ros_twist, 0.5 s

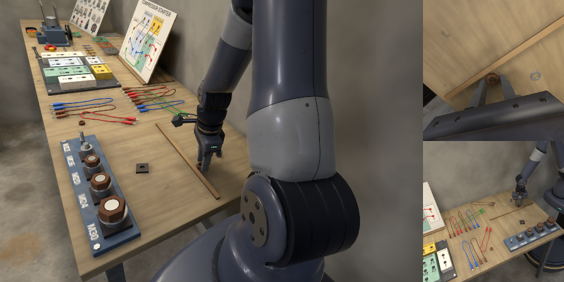R 375 -142 22, 1 -1 -100, 92 -40 1, 33. Base. Camera 14 225 483, 55 -59 -59, -65 -75 15

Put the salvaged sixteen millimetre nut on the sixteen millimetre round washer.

twist: {linear: {x: -0.001, y: 0.001, z: -0.012}, angular: {x: 0.00, y: 0.00, z: 0.00}}
gripper: {position: 0.033}
cmd_vel: {linear: {x: 0.000, y: 0.000}, angular: {z: 0.000}}
